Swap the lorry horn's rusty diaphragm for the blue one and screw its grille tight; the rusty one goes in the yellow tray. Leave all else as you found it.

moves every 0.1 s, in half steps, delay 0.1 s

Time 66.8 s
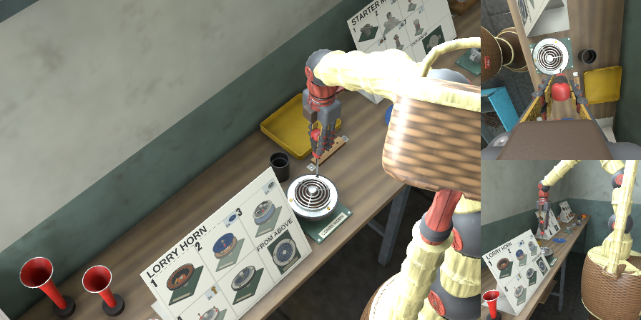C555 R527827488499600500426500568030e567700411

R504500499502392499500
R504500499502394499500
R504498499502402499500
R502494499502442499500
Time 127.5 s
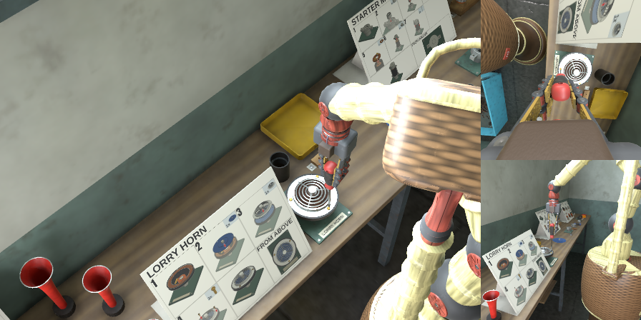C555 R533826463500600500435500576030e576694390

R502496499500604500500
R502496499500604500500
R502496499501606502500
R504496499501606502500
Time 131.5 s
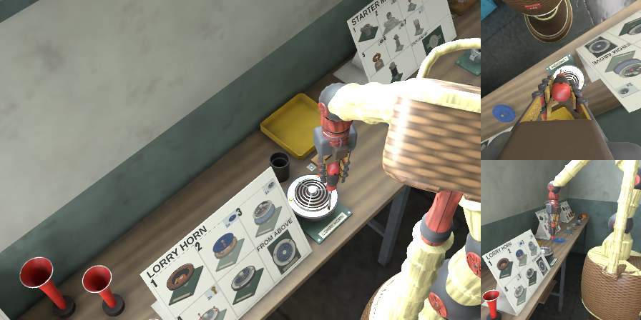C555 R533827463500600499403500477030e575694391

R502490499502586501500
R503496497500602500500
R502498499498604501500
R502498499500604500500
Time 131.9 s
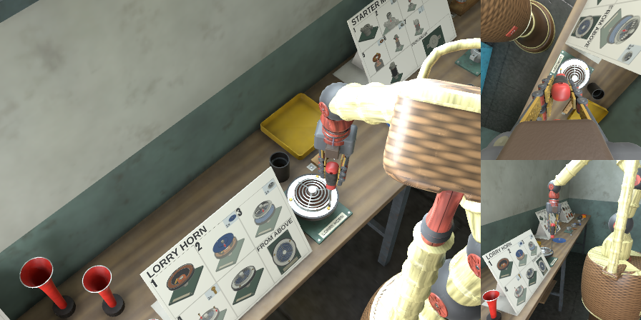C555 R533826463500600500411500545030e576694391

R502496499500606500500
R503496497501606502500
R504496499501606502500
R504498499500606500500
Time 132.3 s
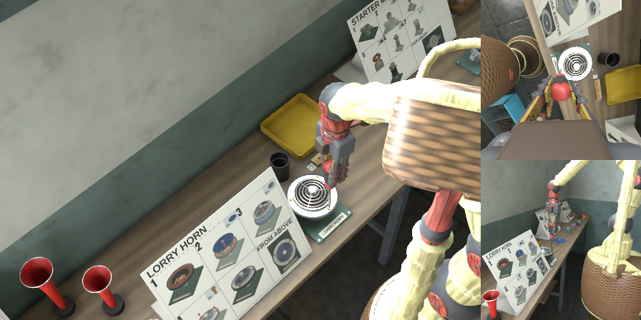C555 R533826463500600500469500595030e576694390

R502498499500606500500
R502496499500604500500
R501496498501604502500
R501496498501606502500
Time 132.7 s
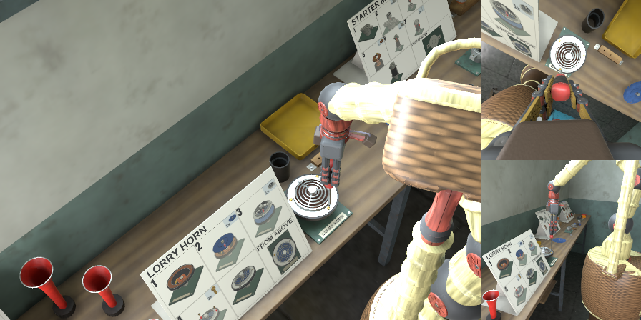C555 R533826463500600500545499589030e576694390

R504496499499606502500
R504496499498606501500
R504498499500598500500
R502498499500562500500
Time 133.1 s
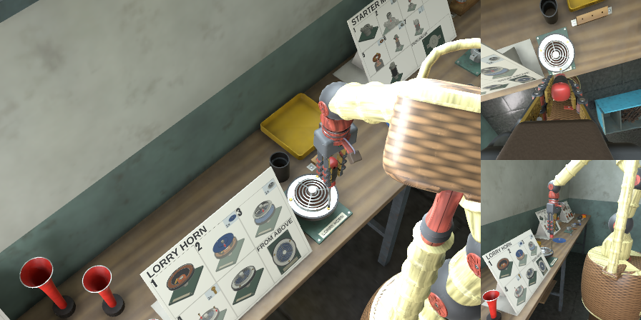C555 R533826463500600500595500533030e576694391

hold
R502496499501504502500
hold
R503496497
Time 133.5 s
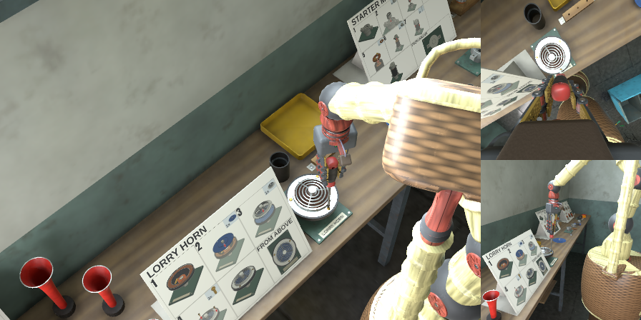C555 R533827463500600500597500523030e576694391

hold
R504500499
R504506499
hold
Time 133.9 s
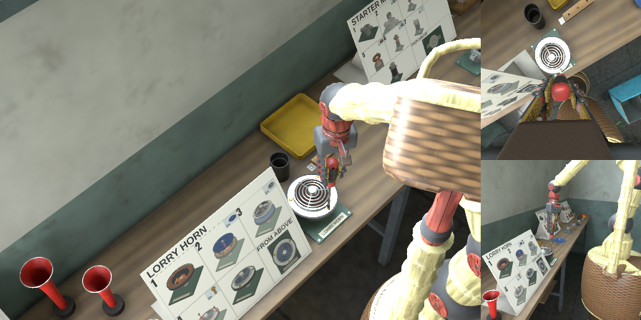C555 R533827463500600500597500523030e576694391

hold
hold
R503498497500456500500
R503498497499412498500
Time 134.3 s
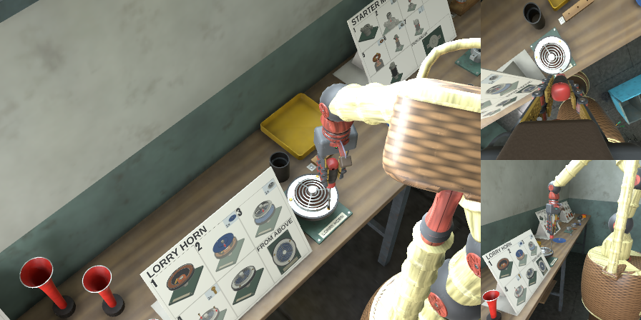C555 R533828463500600500594500535030e576695391

R503498497499394498500
R504498499499392498500
R504498499499392498500
R504498499499392498500
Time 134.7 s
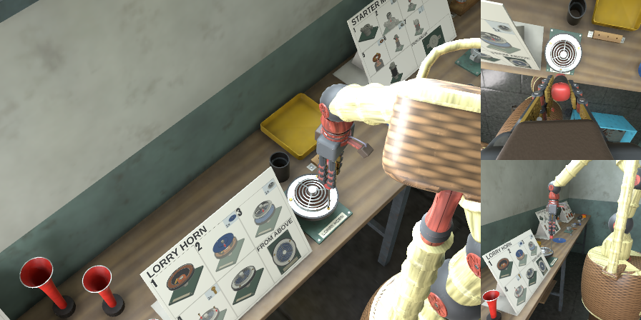C555 R533828463499600500541500591030e576694391

R504498499501392498500
R504498499501394498500
R504498499501394498500
R504498499501392498500
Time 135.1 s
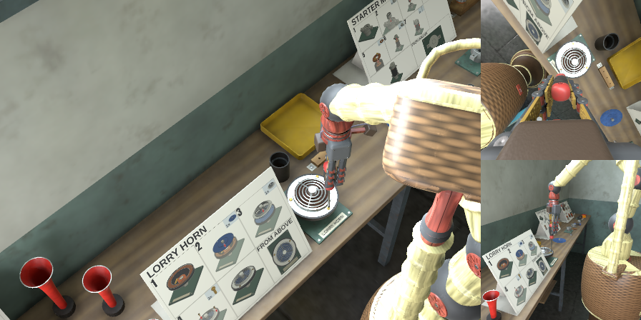C555 R533828463499600500463500593030e576694391

R504498499501392498500
R504498499501392498500
R504500499501392498500
R504500499502392499500
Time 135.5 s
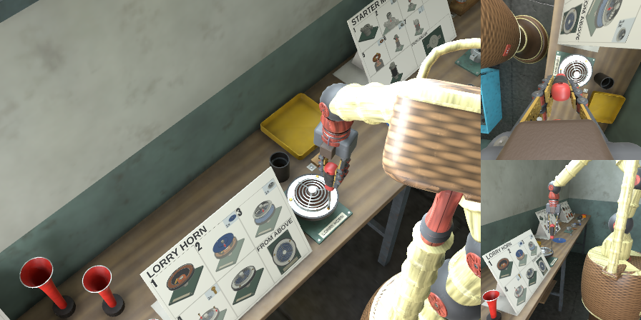C555 R533827463500600499407500537030e575695391

R504500499502392499500
R502498499502402499500
R502492499502444499500
R502488499502494499500
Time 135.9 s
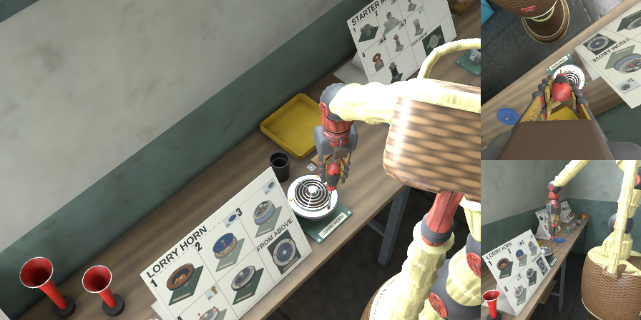C555 R533827463500600499403500474030e575695391

R502486499502548499500
R502492499502586499500
R503496497500602500500
R502498499501604502500
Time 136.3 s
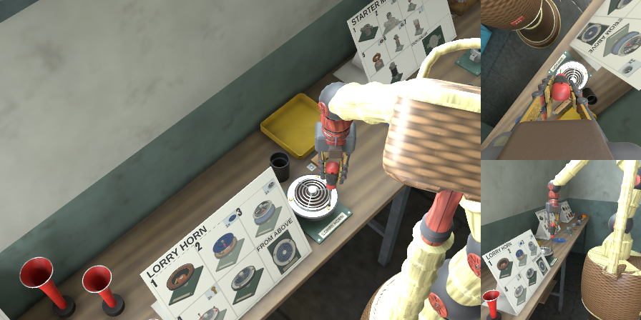C555 R533826462500600500404500526030e576694390

R502496499501606502500
R504496499500606500500
R504496499500606500500
R502498499500606500500
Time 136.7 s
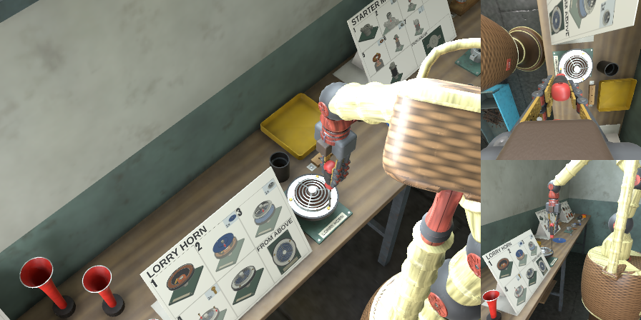C555 R533826463501600500451500587030e576694390

R502496499501604502500
R503496497501604502500
R503496497501606502500
R504498499498606501500
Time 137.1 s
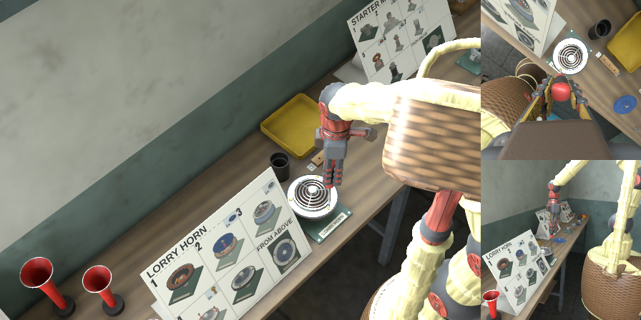C555 R533826463500600501527499596030e576694390

R502498499498606501500
R502496499500606500500
R502496499501606502500
R503496497501598502500
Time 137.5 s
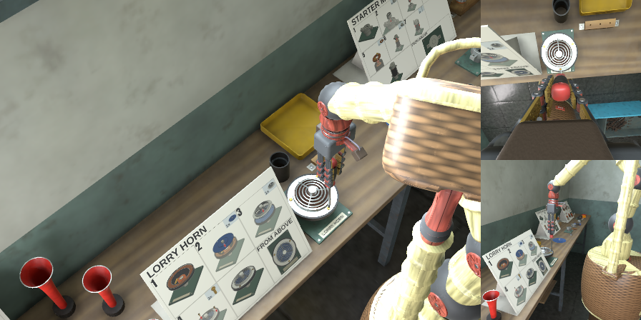C555 R533826463500600500587500549030e576694391

R503496497500562500500
R502496499500522500500
hold
hold
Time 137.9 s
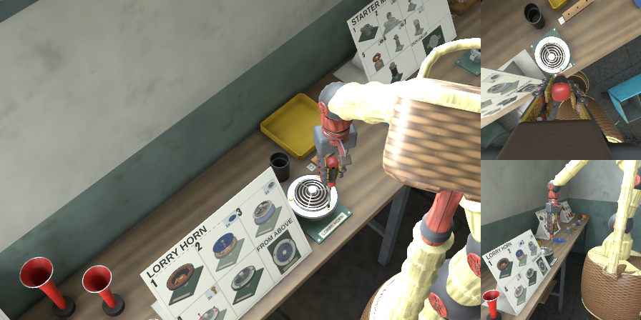C555 R533826463500600500597500523030e576694391

R504502499
R504506499
R502504499
hold
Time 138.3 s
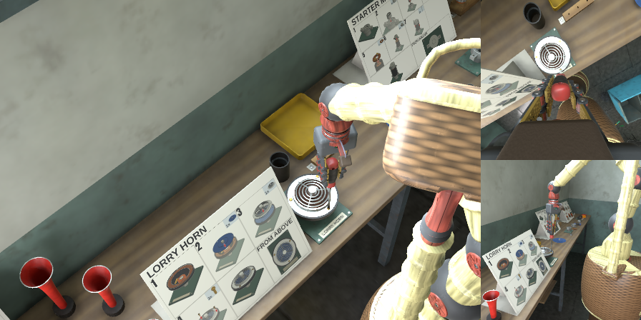C555 R533827463500600500597500523030e575695391

hold
hold
R504498499501456502500
R503498497500412500500
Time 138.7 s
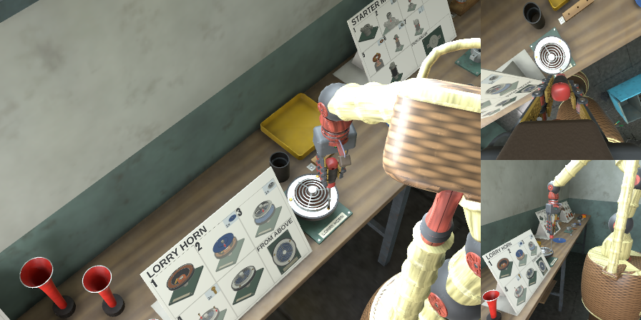C555 R533827463500600500594500535030e575695391

R503498497502394499500
R503498497502394499500
R504498499500394500500
R502498499499392498500
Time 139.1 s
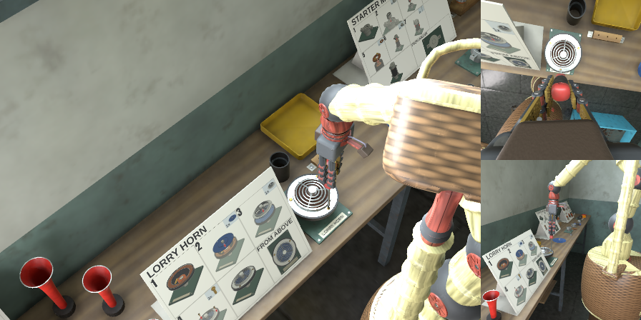C555 R533827463499600500541500591030e576694391

R502498499499392498500
R504498499501392498500
R506498498502392499500
R506498498502392499500
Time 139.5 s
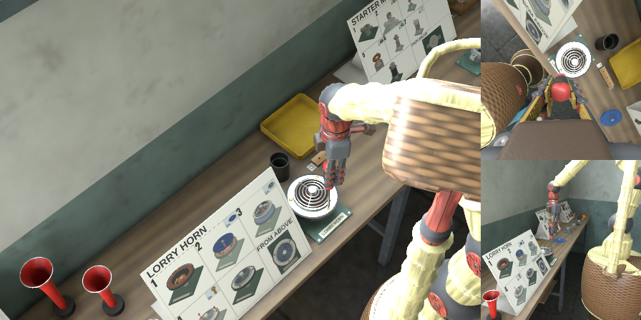C555 R533827463499600500462500593030e576694391

R504498499501392498500
R502498499501392498500
R504500499501394498500
R504500499502394499500
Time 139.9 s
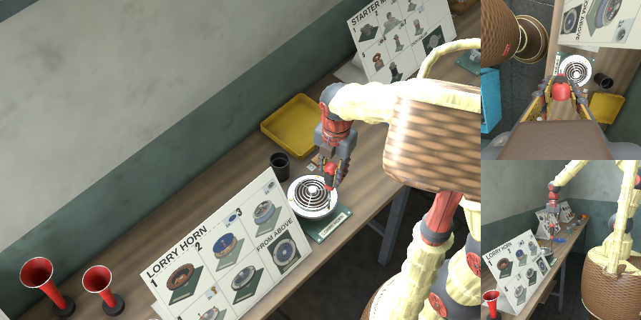C555 R533827463500600499407500538030e575695391

R504500499502392499500
R504498499502400499500
R504492499502442499500
R504488499502494499500
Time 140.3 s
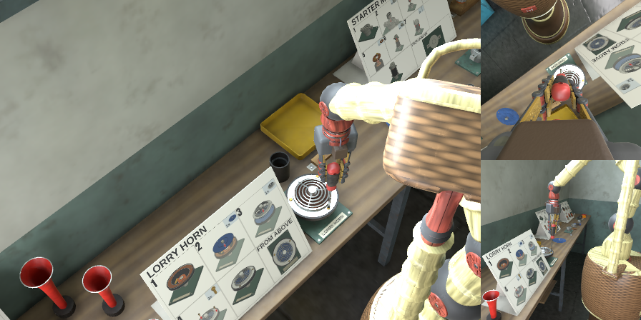C555 R533827463499600499404499474030e576694391

R502486499502548499500
R501492498502586499500
R501496498500602500500
R502498499500606500500
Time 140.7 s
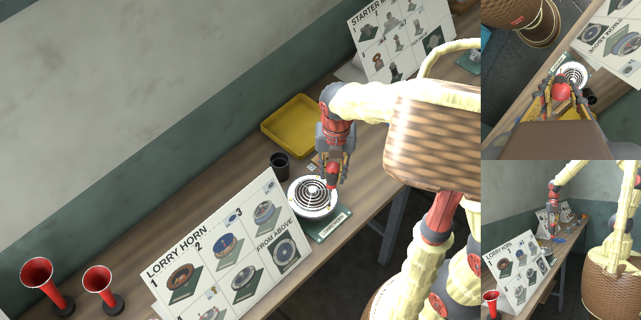C555 R533826462500600500403500526030e576694390

R502498499500606500500
R504496499501606502500
R504496499501606502500
R504496499500606500500
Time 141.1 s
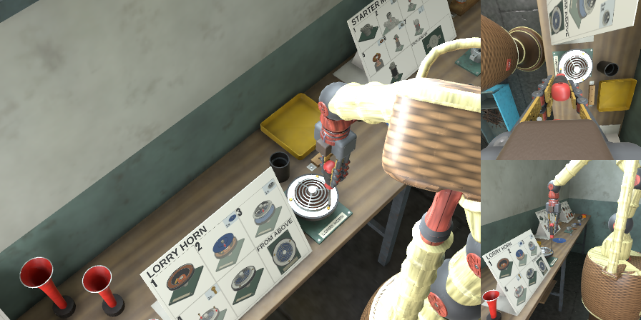C555 R533826463500600500451500587030e576694390

R501496498500604500500
R502496499500604500500
R504496499501606502500
R504498499501606502500
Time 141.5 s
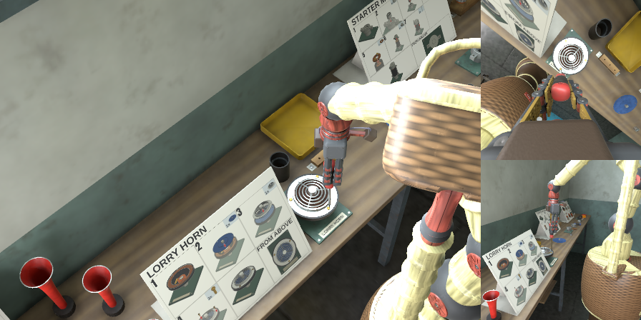C555 R533826463500600500527500596030e576694390

R501496498501606502500
R501496498498606501500
R502496499498606501500
R504498499501598502500
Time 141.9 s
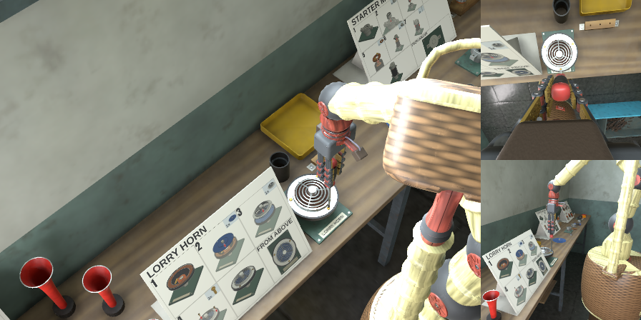C555 R533826463500600500587500549030e576694391

R504496499501562502500
hold
R502496499500504500500
R502498499
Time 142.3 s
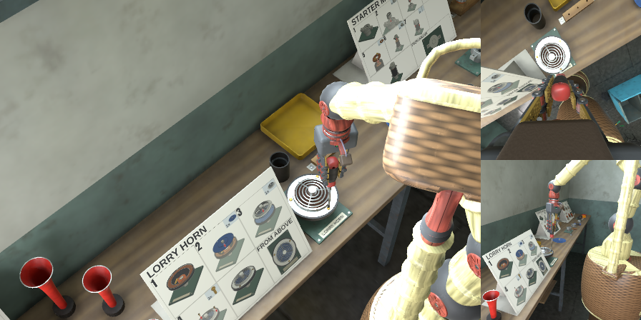C555 R533826463500600500597500523030e576694390

hold
hold
R504502499
R504506499
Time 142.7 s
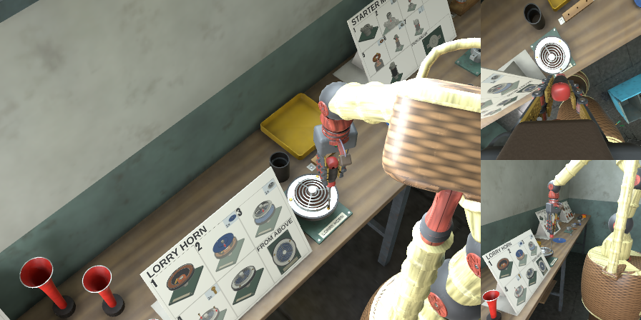C555 R533827463500600500597500523030e576694391

hold
hold
R502498499
hold
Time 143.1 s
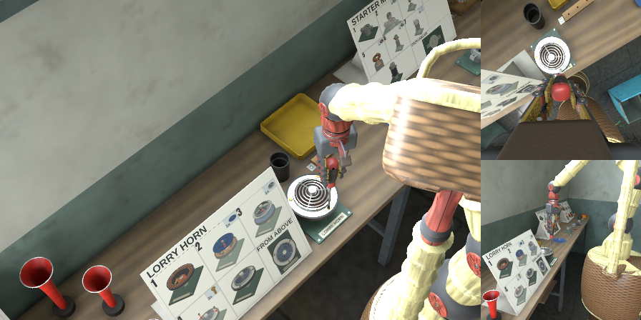C555 R533827463500600500597500523030e575694391

R504498499500492500500
R503498497500456500500
R503498497500416500500
R503498497500396500500
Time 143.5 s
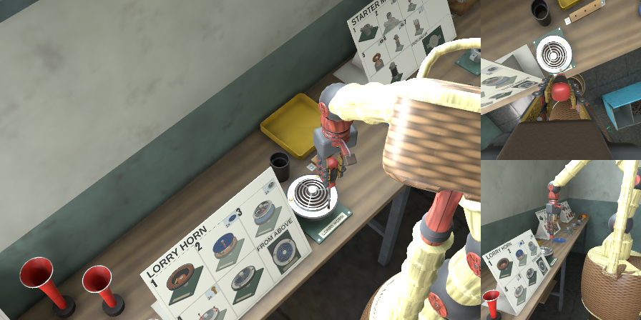C555 R533827463500600500585500552030e575694391

R503498497500392500500
R502498499499392498500
R502498499499394498500
R504498499499394498500
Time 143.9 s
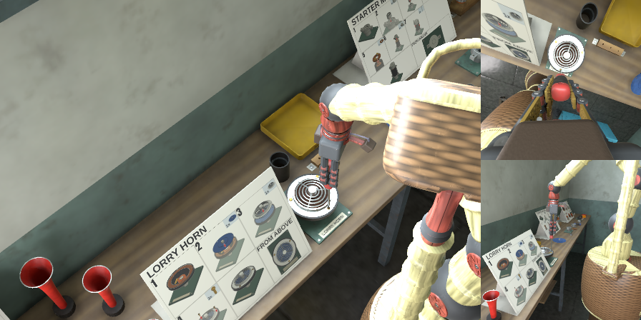C555 R532827463500600500522500598030e575695391

R503498497502392499500
R503498497502392499500
R504498499501392498500
R504498499499392498500
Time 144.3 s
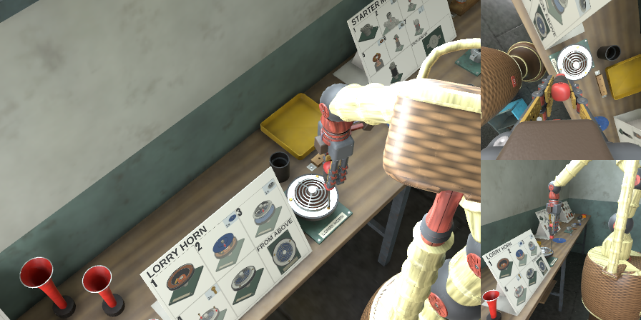C555 R533827462499600500454500589030e576694391

R504500499501392498500
R504500499501392498500
R504500499502392499500
R504500499502394499500
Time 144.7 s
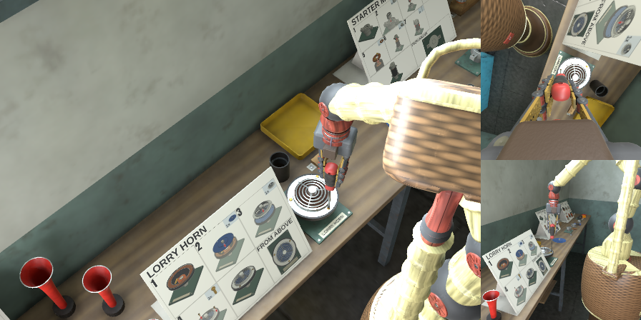C555 R533827463499600499402500518030e575694391

R504498499502402499500
R504494499502442499500
R502488499502494499500
R502486499502548499500
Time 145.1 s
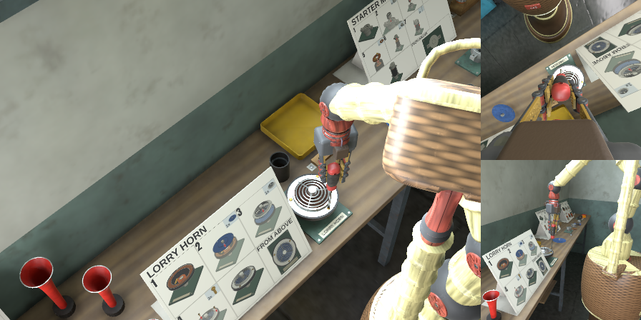C555 R533827463500600500403500476030e576694391

R502490499502586499500
R504496499500602500500
R502498499500604500500
R502498499500606500500
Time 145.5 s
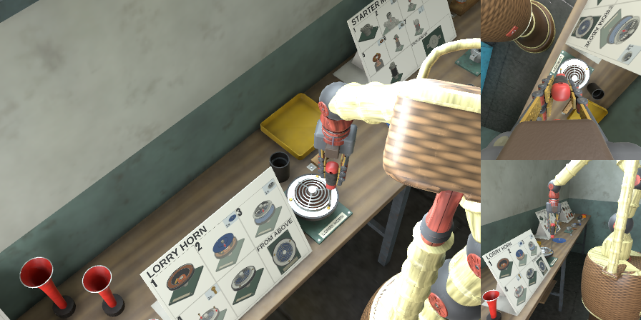C555 R533826463500600500410500544030e576694390

R502496499501606502500
R504496499501606502500
R503496497501606502500
R503496497500606500500
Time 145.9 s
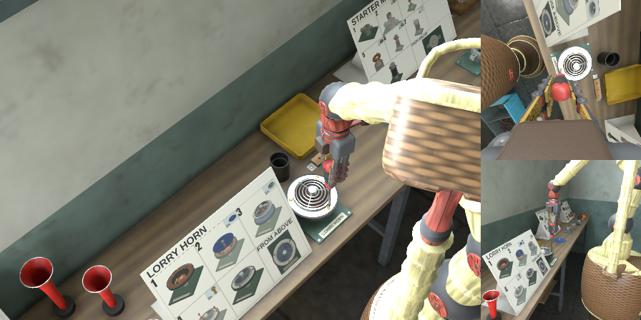C555 R533826463500600501469500595030e576694390

R502496499498604501500
R502498499498604501500
R502498499500606500500
R502496499501606502500
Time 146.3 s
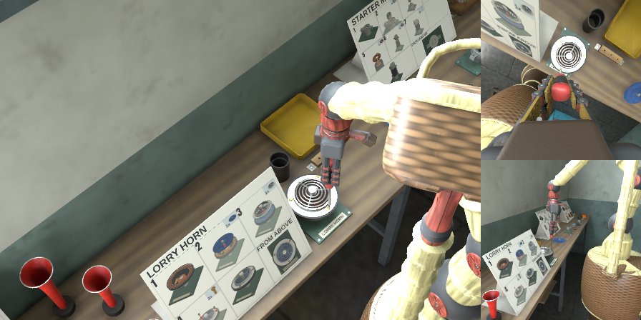C555 R533826463501600500545500589030e576694391

R504494499501606502500
R504496499500606500500
R503498497500598500500
R501498498500562500500
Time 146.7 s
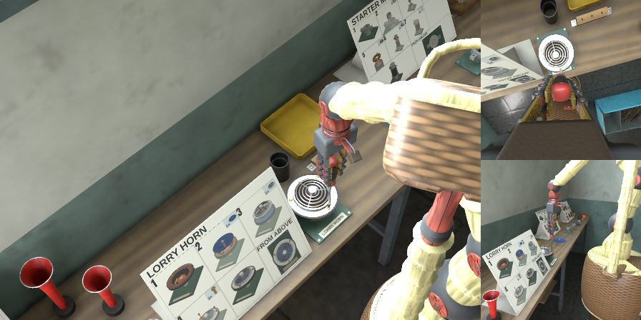C555 R533826463500600500595500533030e576694391

hold
hold
R504496499501500502500
hold
